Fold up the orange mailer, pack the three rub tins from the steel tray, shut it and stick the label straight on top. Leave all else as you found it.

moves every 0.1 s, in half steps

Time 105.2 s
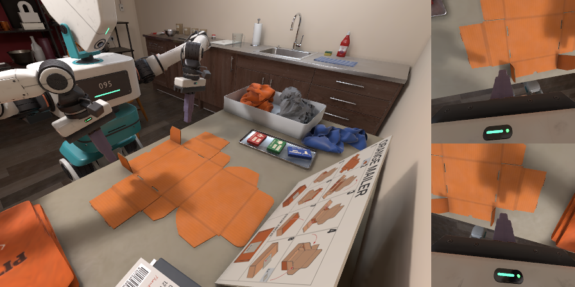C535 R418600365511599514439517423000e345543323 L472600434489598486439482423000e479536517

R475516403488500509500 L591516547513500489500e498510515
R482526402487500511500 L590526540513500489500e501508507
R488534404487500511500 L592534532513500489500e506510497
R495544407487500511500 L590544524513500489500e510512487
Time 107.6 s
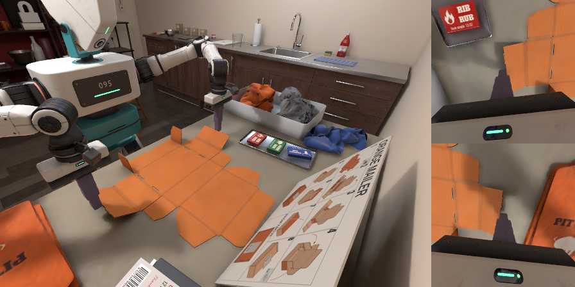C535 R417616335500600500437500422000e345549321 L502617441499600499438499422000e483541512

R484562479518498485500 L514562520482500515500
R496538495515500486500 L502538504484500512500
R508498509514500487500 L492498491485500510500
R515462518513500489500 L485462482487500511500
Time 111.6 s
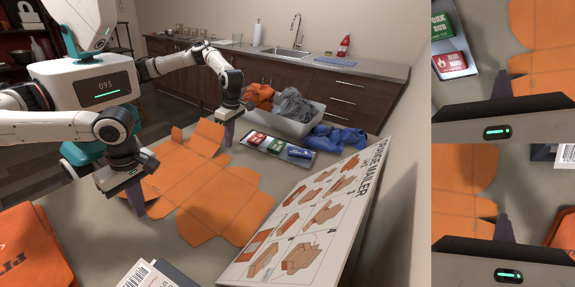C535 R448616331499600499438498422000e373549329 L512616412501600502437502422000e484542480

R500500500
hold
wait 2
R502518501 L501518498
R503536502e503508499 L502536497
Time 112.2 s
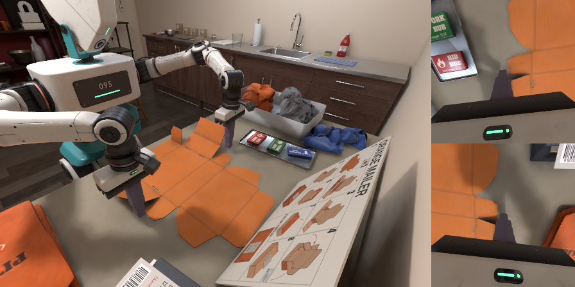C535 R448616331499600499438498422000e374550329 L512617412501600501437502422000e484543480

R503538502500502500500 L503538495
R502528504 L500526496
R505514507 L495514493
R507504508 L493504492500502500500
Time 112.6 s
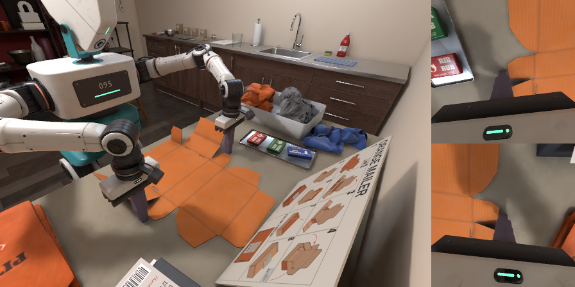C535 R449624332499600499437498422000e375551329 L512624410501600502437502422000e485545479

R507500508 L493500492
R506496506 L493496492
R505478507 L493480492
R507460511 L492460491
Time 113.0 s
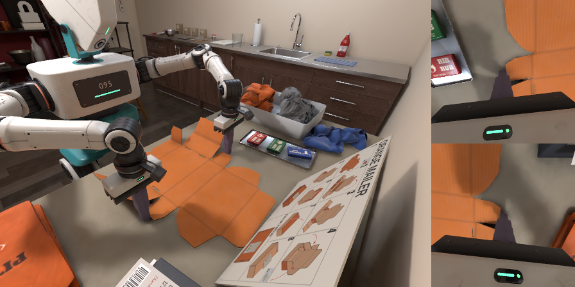C535 R450622333498600498437497423000e376551330 L512622409501600503437503422000e484545477

R513452517499498502500 L486452485501500498500e488472489
R513460517 L486460485e488474484
R498502499506500494500 L502502501493500505500
R484544479515500486500 L519544520483500513500
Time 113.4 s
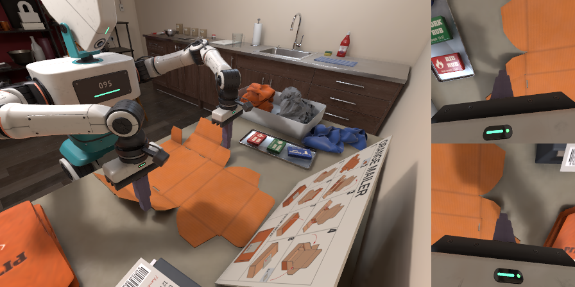C535 R450616334499600498437498422000e376548331 L510616408501600501437502422000e483541477

R488550484518500485500 L513550514482500515500
R502530501517500487500 L498530499483500513500
R509502512513500489500 L490502490487500511500
R513476514511500493500 L487478486488500509500
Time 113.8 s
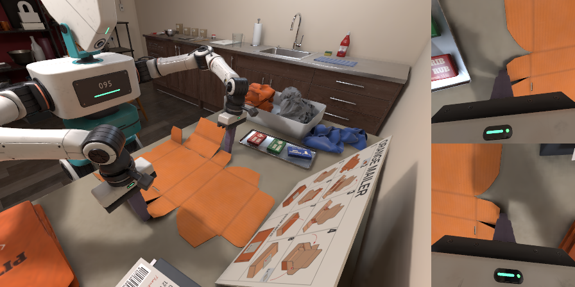C535 R450623333509599510437514423000e369554326 L511623409491599490438486423000e487548484

R516460521508500493500 L484458479490500506500
R523452529508500493500 L477452471492500507500
R531456538508500493500 L469454462494502506500
R536464546 L463464456495502504500
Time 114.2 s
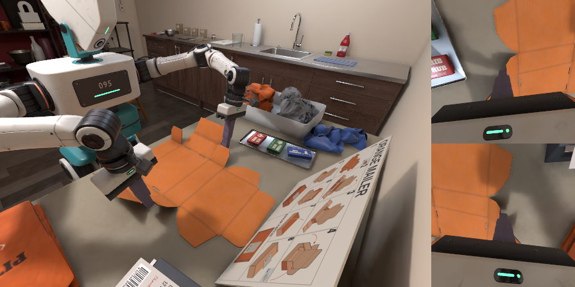C535 R454613338514598516438521424000e370552327 L507613404487598484438479424000e486545484

R536474546505500496500 L464474454495500504500
R538480547507500492500 L464480454493498505500e492488477
R538496547509500492500e524498511 L460494452491500508500
R540510548511500493500 L459510451491500508500
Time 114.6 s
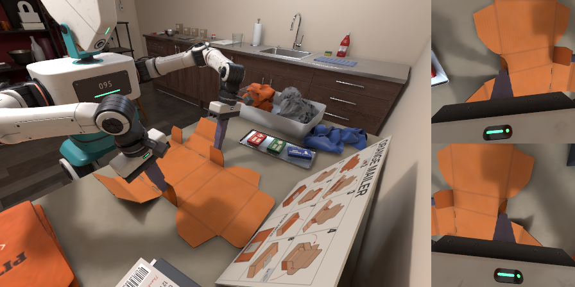C535 R462609349517596521439527425000e376550330 L499609394482596479439472425000e484543479

R539524545512500491500 L464528454488500509500
R533538539513500489500 L467538461485500510500
R526544531510500490500 L474542469488500509500
R520542525507500492500 L482540476492500507500
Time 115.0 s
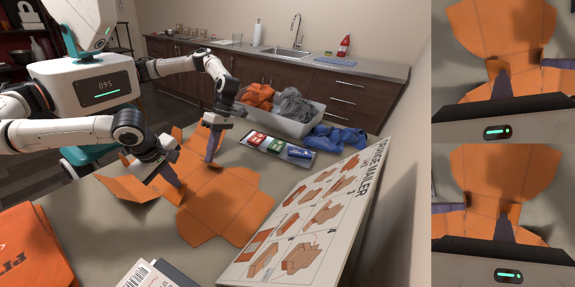C535 R469616357524593529442538428000e379556330 L492616385476592470442462428000e486549477

R511526513505500496500 L487528486495500504500
R502512504 L496514495
hold
hold
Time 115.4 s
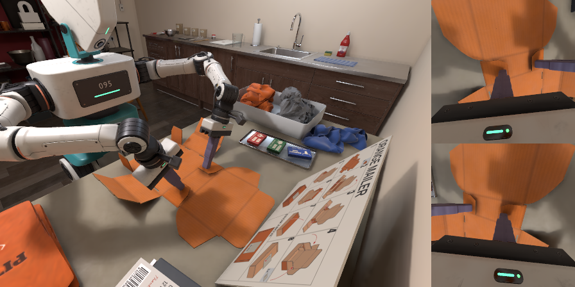C535 R471620359526591531442541429000e379559330 L490620383474591468442459429000e486552476

hold
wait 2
L503502502
hold
hold
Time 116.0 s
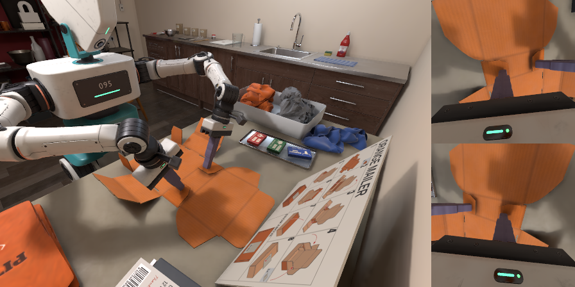C535 R471620359526591531442541429000e379559330 L491620383474591468442459429000e486552476

hold
R495464493495500504500 L505464507505500496500
R489428487492502507510 L508426514508498493500
R492416498495514509500 L497412510508488498500
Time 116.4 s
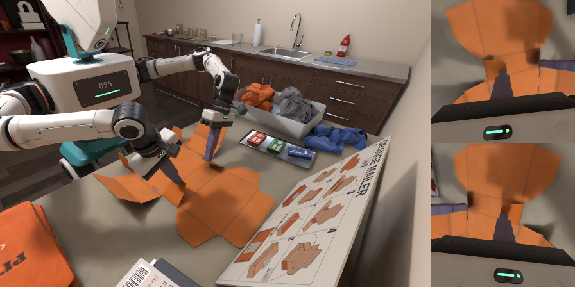C535 R469610358523593528439536429000e379554331 L492610385478593471443464426000e485548476

R499428511501528510521 L480424503509476505500e485450498
R500452512501534510500 L468446503509470508500
R498476508502534508510 L461468508509468508500
R497490505504534509500 L458484513508468507500
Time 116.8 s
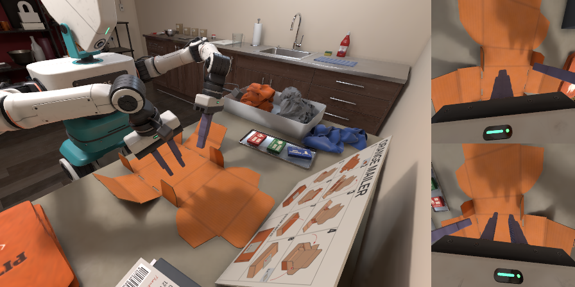C535 R469601360523594524423532445031e380547333 L485600386479594473461466415000e482538478

R498496503504534509511e501478507 L457490515507468508500
R497498505501532510500 L456494516508468509500
R495500504501534510510 L454496515508468509500
R496504502504534509500 L454498515508468507500
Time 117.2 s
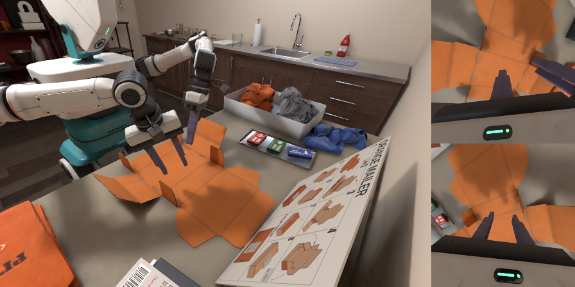C535 R468601360521596519408526471052e380543335 L474598390480594473488471405000e481534482

R496504502502534508510 L454496515508468507500
R496506502502534508500 L453496517508468509500e488472514
R496506502502532508511 L453498517508468509500
R495508501504532509500 L454498515508468507500
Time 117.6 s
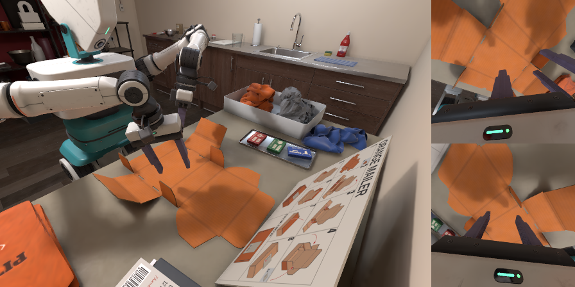C535 R467602361519597516402520496073e381541336 L464598394482595474514477404000e479528486

R495508501503534511510 L453496514509468508500
R496510502501534510500 L451496513508468509500
R499512502502534508511 L446498513507468508500
R497514501502534508500 L437500510507468508500e477468496
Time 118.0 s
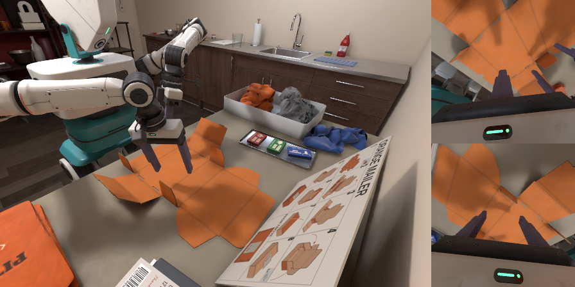C535 R467604361516598513403513523094e382540337 L452597397483595475539484409000e475522487

R497516501502534508510 L428500505509468508500e471462486
R497522501502534508500 L418502502509470508500e465462476
R498530499503534511511 L410504497507470508500
R499540497503532511500 L406506495507470508500
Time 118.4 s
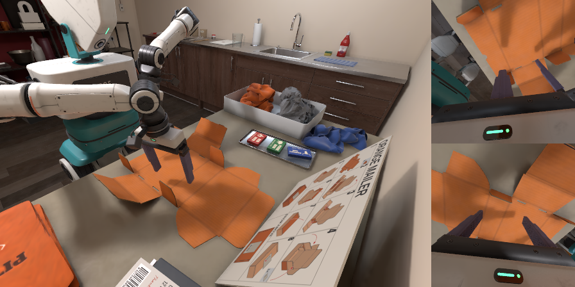C535 R466610361511599511412505548115e384541339 L433598397483596477560492421000e468514482

R499550497502532508504 L404508494507470508500
R499558497501524505500 L405512492507470508500
R498558499501516503500 L412520489506474506500e443470451
R498546499501510503500 L430544481504482505500e449484441
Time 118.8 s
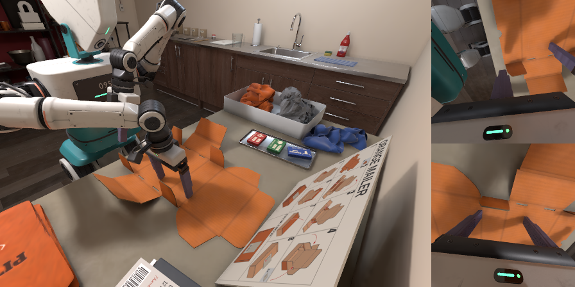C535 R466622361509599511422500562119e387545338 L413602394484596479576498435000e456506472

R498530499 L452560475502490504500e464502438
R501518498500502500500 L476542482
hold
L503502499499500502500
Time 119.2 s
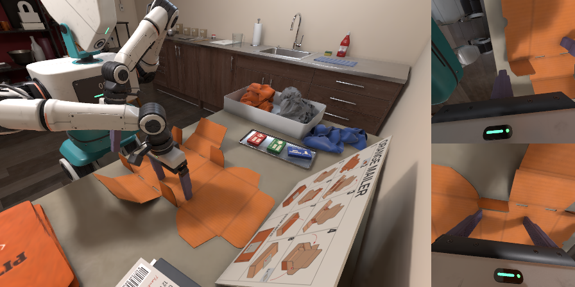C535 R466623361509599511422500563119e387546339 L409609391483596479578500437000e450506463

hold
hold
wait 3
L502500497
hold
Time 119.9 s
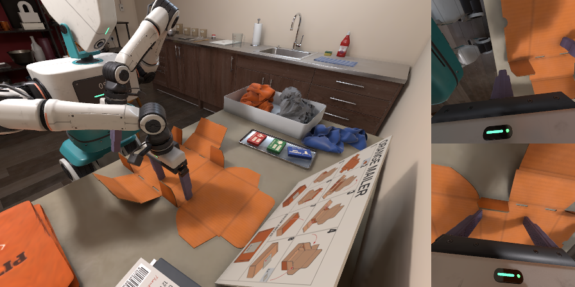C535 R466623361509599511422500563119e387546339 L409609391483596479578500437000e451507463

L502500497
hold
hold
L507514495
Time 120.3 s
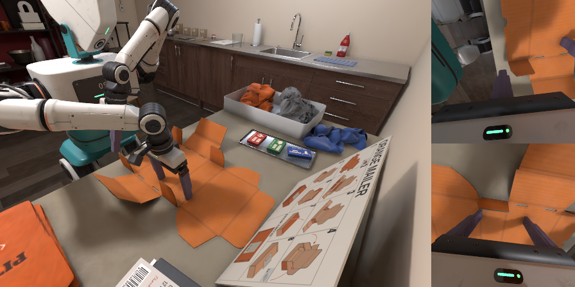C535 R466623361509599511422500563119e387546339 L409609391483596479578500437000e451507463

L515524490
L521514484
L526494478
L537472471
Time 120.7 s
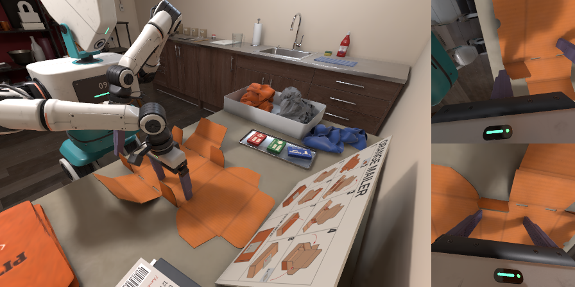C535 R466623361509599511422500563119e387546339 L412611388482596479577501437000e453509461

L551464460
L563472451
L562480452498500499506
L529472489497498498500
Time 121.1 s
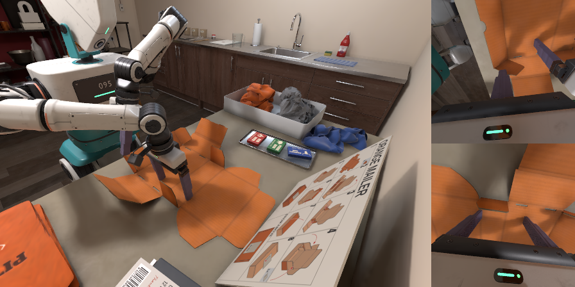C535 R466623361509599511422500563119e387546339 L424603380481596479577501436000e458514461

L493460533491496500516e492462555
L488474565479496500500
L505506576472494500530
L515544562475494500500
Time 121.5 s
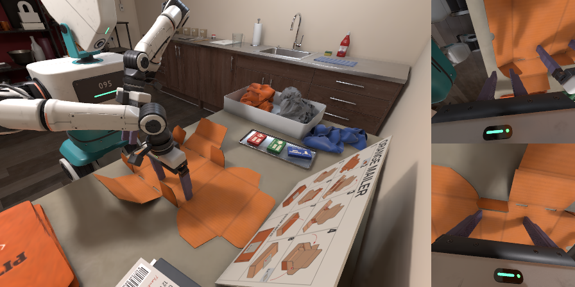C535 R466623361509599511422500563119e387546339 L423601393483591462580490441036e459506479

L519572536481494496520
L520588514487494495500
L522586498492494493500
L526546487
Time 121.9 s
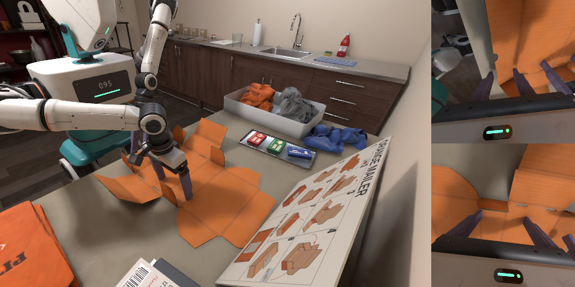C535 R466623361509599511422500563119e387546339 L427618396489588454581482445056e449501474

L528500479499500497492
L526474478502502504500
L527464474505504507481
L533468470507506508500
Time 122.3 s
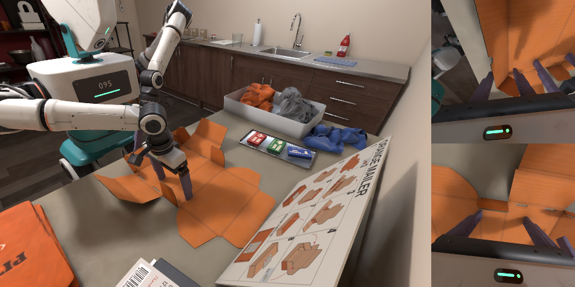C535 R466623361509599511422500563119e387546339 L432613392484589457580487442046e462509478

L533476470508506509460
R497518501 L522490478508504509462
L508500491508504509500
L502502497505502507500
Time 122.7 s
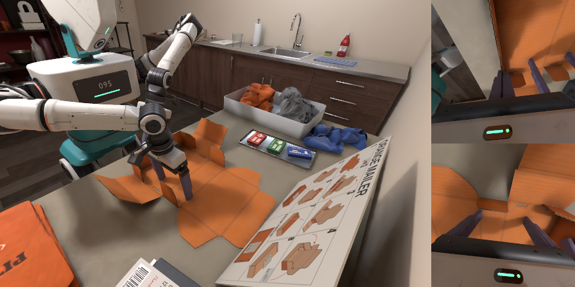C535 R466623361509599511422500563119e387546339 L436611389476590464578495438002e471519479

hold
L498510499
R497512501500500500493 L498516499
R498480499 L498518499
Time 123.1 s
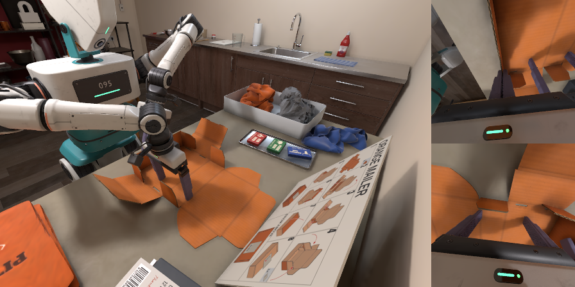C535 R466623361508599511422500563119e387546339 L436611388477590463578495438002e472519479

R500442496499500502484
R503414486497502501500
R500416475497500501490e495460513
R498436451
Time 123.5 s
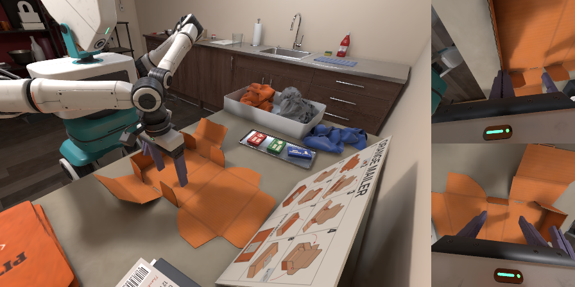C535 R466605357508599509422501563093e386539341 L436611388477590463578495438002e472519479

R495462435499500502491
R490512448
R486554471499500502500
R492548486
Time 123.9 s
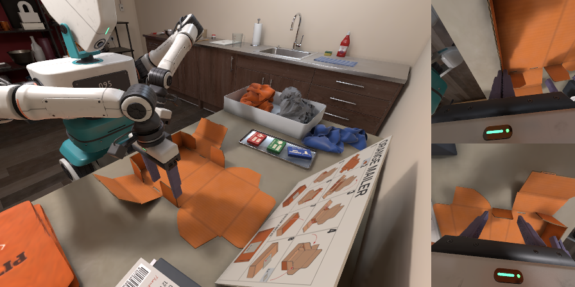C535 R463610347507599509422500563084e384541338 L436611388476590463578495438002e472519479

R499518495
hold
hold
L498518499501498503500
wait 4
R504502498
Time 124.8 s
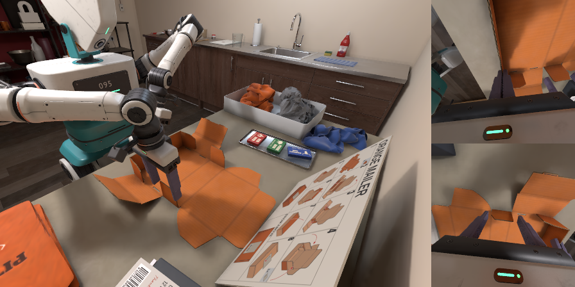C535 R463610347507599508422500563084e384542338 L436611388476590463578495438002e472519479

hold
hold
hold
R499516502
R497526505
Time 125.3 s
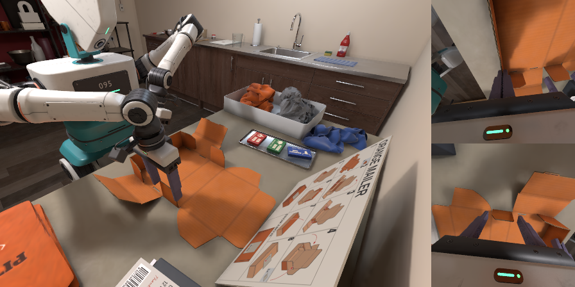C535 R463611347507599508422500563084e384542338 L436611388476590463578495438002e472519479

R488516509
R480494514500500500494
R476476518
R469468526501498503487
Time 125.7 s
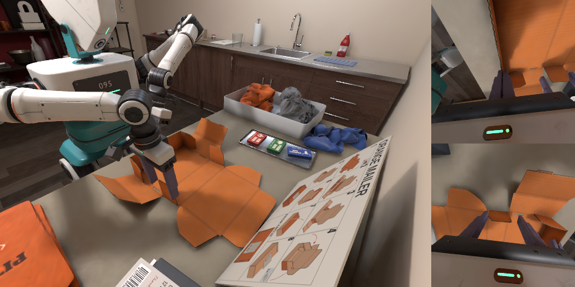C535 R461611349508599507423501563085e380541336 L436611388476590463578495438002e472519479

R462470534
R456482537501500505486e472476496
R449498540503500506500e472482493
R450508539e475492491
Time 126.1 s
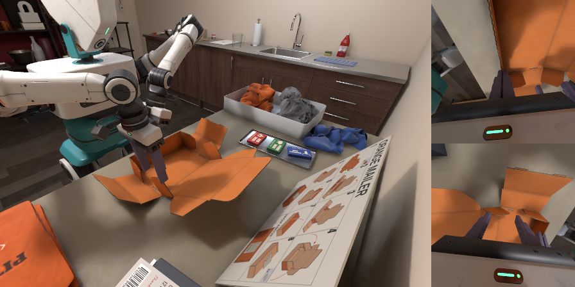C535 R453603356510599506423504563071e373534334 L436611388476590463578495437002e472520479

R465514526e486500492
Re499504497
hold
hold
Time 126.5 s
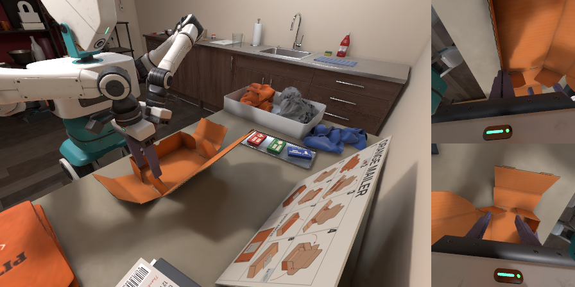C535 R449603359509599506422503563070e371533334 L436611388476590463578495437002e472520479

R480518514504500505491
R465522526504500505482
R460526530
R467528525
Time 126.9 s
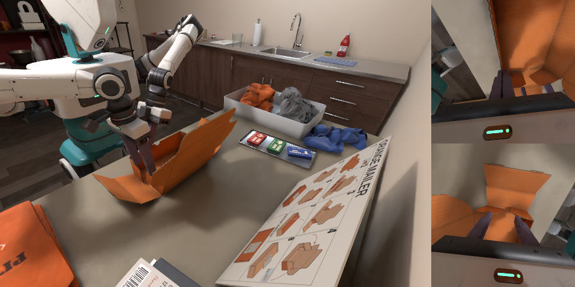C535 R444604363510599506422503563066e367533332 L436611388476590463578495437002e472520479

R479526516
R491526508503500506492 L501518498502498501532
R491528508503500506500 L501512498
L504500500
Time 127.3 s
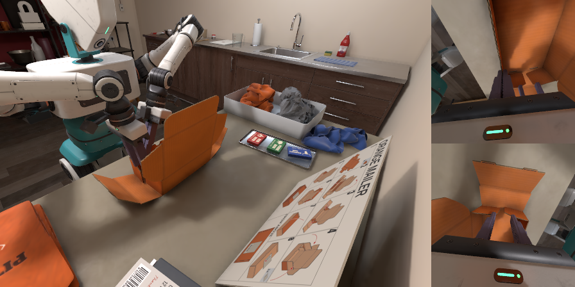C535 R441606366508599507423502563043e367534332 L436611388476590463578496437002e472520479

L513466514501502498500
L526430531499508493500e495480557
L542414535495516488500
L554426538493522484530
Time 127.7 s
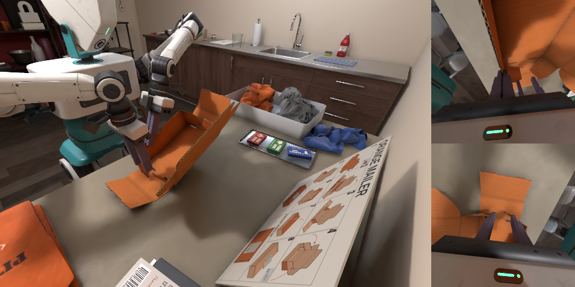C535 R441607367508599509423500563044e367534332 L441601394478592467572492431007e472518486

L565452539494526483500
L563482536497530482500
L560492532497530482500
L563496531497530480500e507512536
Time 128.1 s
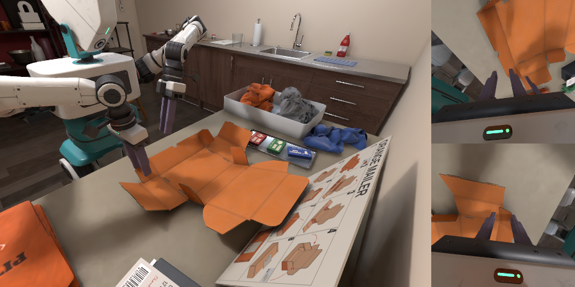C535 R441609366506599508423500563044e367535331 L455594402484593467554480418034e475521498

L563496531497530480500
L563494531497528480500
L562494533498528478500
L562494533498530478500
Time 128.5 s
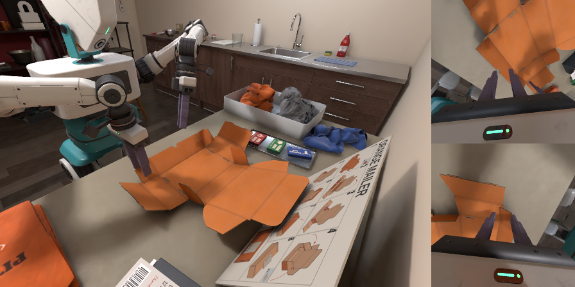C535 R441609366506599508423500563044e367535331 L469593409491594468530472409033e476525506

L561494530497530480500
L563494531497528480500e500514532
L563494531498528478500e498512531
L563494531498530478500e500518532
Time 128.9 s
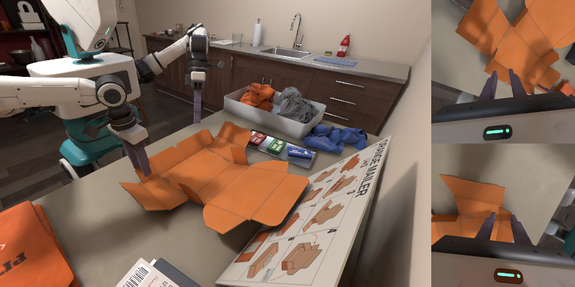C535 R441609366507599508423500563044e367535331 L482591416498594467504467406033e477529513

L564496534497530480500e502522533
L563498536497528480500e500524537
L565502539498528478500e499526538
L567506545498530478497e497530542
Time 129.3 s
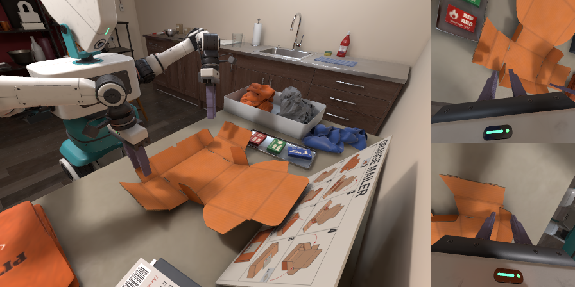C535 R441609366507599508423500563044e367535331 L497590424505593464477466409033e477535521

L567508548497530480500e494530543
L566514549497528480500
L562534537497528480500
L552558523497528480500
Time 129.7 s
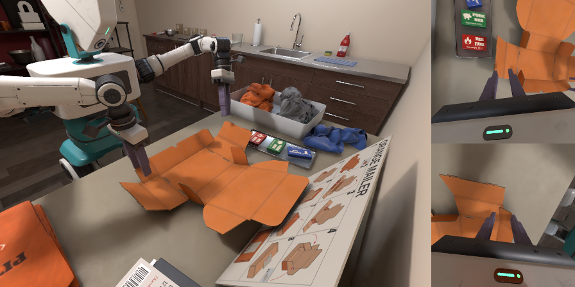C535 R441609366507599508423500563044e367535331 L511595434510591460453469417030e476543530

L536578505498524483500
L524586491499518486500
L512556491
L502518497499502497500
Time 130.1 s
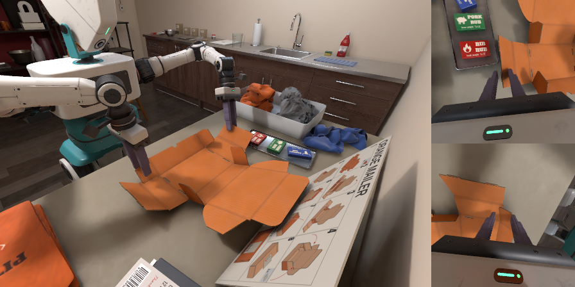C535 R441609366506599508423500563044e367535331 L517610434513590458439474425030e477549531

hold
hold
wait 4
L499498502
hold
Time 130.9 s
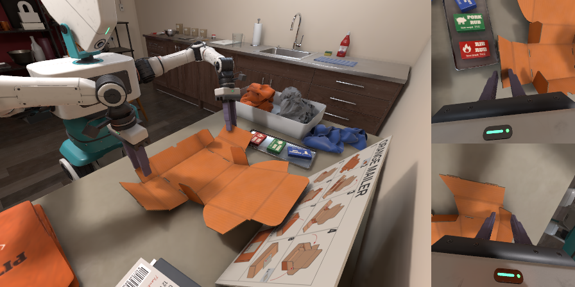C535 R441609366506599508423500563044e367535331 L517610434514589458439474425030e477549531

L500500500
hold
R498494499 L499494502500498500500
R498462499 L495462518502492504500e491484508
R497430501500498500497 L488428533503484506504
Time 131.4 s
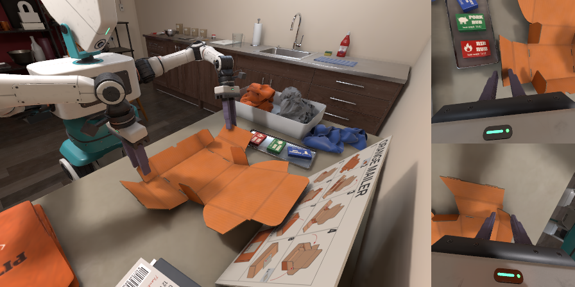C535 R441606366507599508423500563044e367533332 L516607436514590459441474424030e476548532

R490432501500488500500e488472509 L485426519503474511500
R484454500497478501494 L485446494505468515507
R480474495497472501500 L487466470507468516500
R477486496497470501492 L488482456506468513503
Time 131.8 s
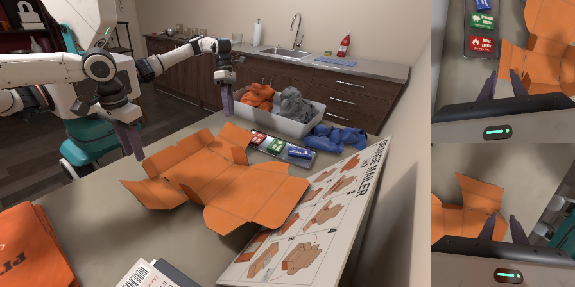C535 R437595366506600507414501551038e364529333 L513594435514592465462472412037e476541528

R476494498497468501500 L488492452506468513500
R476498498497468501497 L491494451505468515500
R476500498499468502500 L490492448504468514500
R476498498499468502496 L489492450505468512505e504468433
